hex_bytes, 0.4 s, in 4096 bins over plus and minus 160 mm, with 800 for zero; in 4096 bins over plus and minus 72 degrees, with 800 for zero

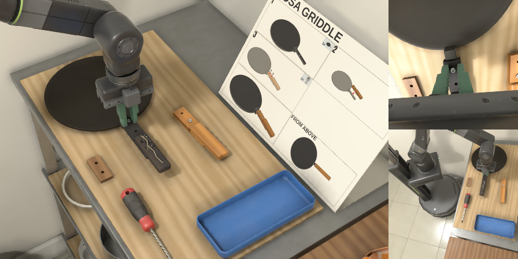R -145 936 905, 0 100 0, 88 0 47, 14. Camera 996, 0 73 68, 100 0 0

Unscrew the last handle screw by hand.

8007F98027FE802D41DFE
